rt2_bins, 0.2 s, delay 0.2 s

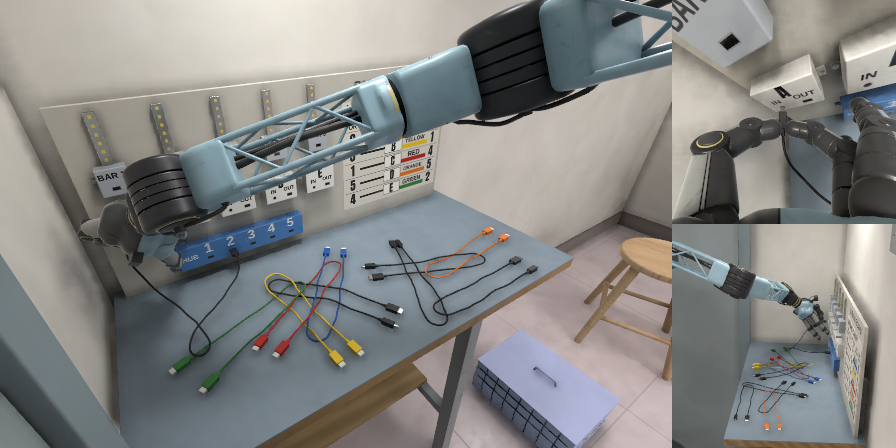R 764 634 158, 65 49 -58, 17 -84 -52, 3, tips 0 -15 158, 30 94 177, 0 11 161, -30 94 177. Camera 147 392 505, 83 -22 -51, -27 -96 -3

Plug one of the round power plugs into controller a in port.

0 129 128 128 128 128 128 255 128 130 127 128 129 128 128 124 124 128 128 128
